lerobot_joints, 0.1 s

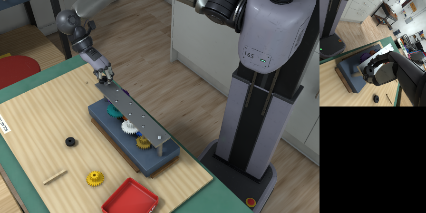R joints 141 78 29 83 -43 -84 -97, 412 -370 1012, 1 -1 -100, -2 100 -1, 23, tips 12 21 104, 20 57 105, 5 57 106, -8 35 47. Torso joints 815. Base. Camera 928 239 1730, -54 -40 -74, -60 80 1
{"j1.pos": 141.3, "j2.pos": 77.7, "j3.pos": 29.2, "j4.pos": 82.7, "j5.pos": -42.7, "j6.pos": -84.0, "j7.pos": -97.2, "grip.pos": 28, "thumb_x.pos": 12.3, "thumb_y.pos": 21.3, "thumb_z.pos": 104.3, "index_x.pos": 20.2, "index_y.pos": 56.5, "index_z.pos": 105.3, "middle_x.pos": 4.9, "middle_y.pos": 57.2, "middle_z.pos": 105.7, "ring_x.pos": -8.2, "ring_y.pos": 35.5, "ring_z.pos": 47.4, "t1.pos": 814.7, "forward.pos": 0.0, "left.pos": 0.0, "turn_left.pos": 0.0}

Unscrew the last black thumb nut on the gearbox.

{"j1.pos": 128.8, "j2.pos": 63.1, "j3.pos": 31.8, "j4.pos": 72.7, "j5.pos": -38.3, "j6.pos": -98.1, "j7.pos": -129.6, "grip.pos": 10, "thumb_x.pos": 13.9, "thumb_y.pos": 33.9, "thumb_z.pos": 101.3, "index_x.pos": 19.1, "index_y.pos": 49.2, "index_z.pos": 103.7, "middle_x.pos": 5.0, "middle_y.pos": 50.6, "middle_z.pos": 103.4, "ring_x.pos": -8.2, "ring_y.pos": 35.1, "ring_z.pos": 47.7, "t1.pos": 814.6, "forward.pos": -0.1, "left.pos": -0.1, "turn_left.pos": 0.0}
